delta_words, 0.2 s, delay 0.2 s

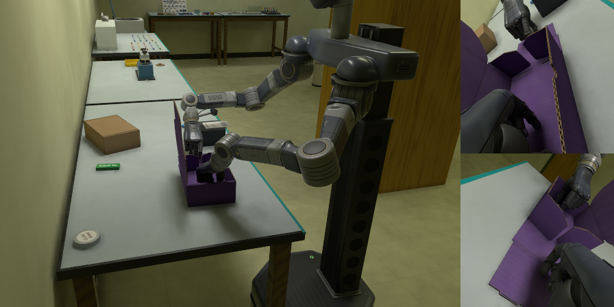R -118 677 1448, 2 99 -11, 22 -11 -97, 30, tips 16 15 107, 16 77 108, 6 44 74, -10 41 66, -22 39 59. L -41 659 1155, 0 100 0, 53 0 -85, 18, tips 15 -23 125, 15 -69 126, 6 -43 74, -10 -40 66, -22 -39 59. Base. Camera 677, 1 41 91, 100 -2 0

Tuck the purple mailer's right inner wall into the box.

R right 1 up 7 near 7 tipnear 8 tipright 2 close 2t499503499i500500500m500500500r500500499l500500500 L down 7 tipaway 0 close 2t500497499i499497500m500500500r500500500l500500500 B500500500
